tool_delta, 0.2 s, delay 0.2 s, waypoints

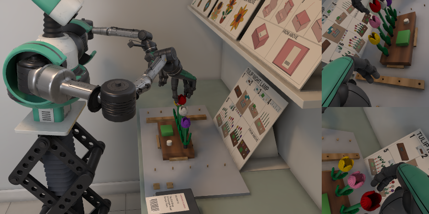R 70 512 1249, 2 100 1, 67 -2 74, 50, tips 15 14 125, 24 80 125, 6 79 126, -10 41 65, -22 40 58. L -34 538 1512, -6 100 -5, -68 0 74, 55, tips 15 -12 124, 24 -82 125, 6 -81 125, -10 -40 66, -22 -39 59. Base. Camera 723, -1 40 91, 100 2 0

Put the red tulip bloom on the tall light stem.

R496452468500500500499t500500500i500499500m500500500r500499501l501499501 L500500500500500500501t500501500i500499501r500500500l500500500 B500500500
